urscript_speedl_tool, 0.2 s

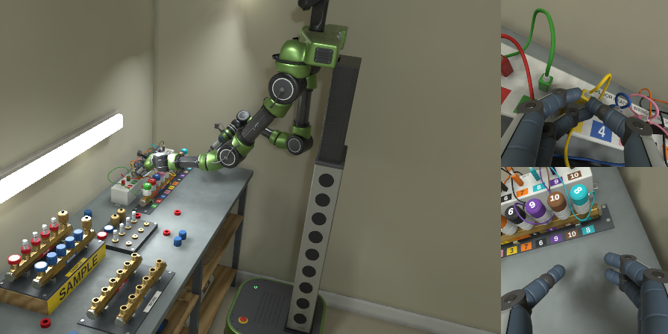R -98 977 2299, -56 82 14, 38 10 92, 50, tips 0 -34 146, 12 33 147, -12 33 147. L -441 1016 2046, -69 67 28, 5 -34 94, 0, tips 0 9 144, 12 -11 145, -12 6 141. Base. Camera 1119, 4 41 91, 99 -10 0

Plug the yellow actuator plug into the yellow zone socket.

speedl(in_tool([0.000, 0.000, 0.000, 0.00, 0.00, 0.00]), a=5) # right
rq_move(154) # right
set_thumb([0.000, 0.000, 0.000]) # right
set_index([0.000, 0.000, 0.000]) # right
set_middle([0.000, 0.000, 0.000]) # right
speedl(in_tool([0.000, 0.000, 0.000, 0.00, 0.00, 0.00]), a=5) # left
rq_move(255) # left
set_thumb([0.000, -0.032, -0.030]) # left
set_index([0.000, 0.025, -0.020]) # left
set_middle([0.000, 0.025, -0.017]) # left
set_base([0.000, 0.000, 0.00])
